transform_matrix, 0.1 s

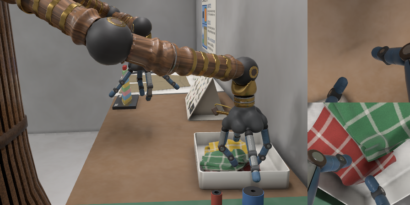R 805 -206 59, 4 0 -100, 100 0 4, 42, tips 0 -31 179, 146 0 157, 0 31 179, -146 0 157. L 470 235 174, 0 0 -100, -34 94 0, 70, tips 0 45 179, 144 0 159, 0 -45 179, -146 0 158. Base. Camera 589 -1220 522, -5 97 -26, 100 5 -4
right matrix: -0.003 0.999 0.039 0.805 1.000 0.003 0.005 -0.206 0.005 0.039 -0.999 0.059; gripper: 0.042; thumb: 0.000 -0.031 0.179; index: 0.146 0.000 0.157; middle: 0.000 0.031 0.179; ring: -0.146 0.000 0.157
left matrix: -0.939 -0.345 0.000 0.470 -0.345 0.939 -0.003 0.235 0.001 -0.003 -1.000 0.174; gripper: 0.070; thumb: 0.000 0.045 0.179; index: 0.144 0.000 0.159; middle: 0.000 -0.045 0.179; ring: -0.146 0.000 0.158
base: 0.000 0.000 0.000

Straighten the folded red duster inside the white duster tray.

right matrix: -0.005 0.999 0.049 0.822 1.000 0.004 0.005 -0.206 0.005 0.049 -0.999 0.057
left matrix: -0.939 -0.345 0.000 0.470 -0.345 0.939 -0.004 0.235 0.002 -0.003 -1.000 0.174; index: 0.147 0.000 0.157; middle: 0.000 -0.044 0.179; ring: -0.145 0.000 0.157
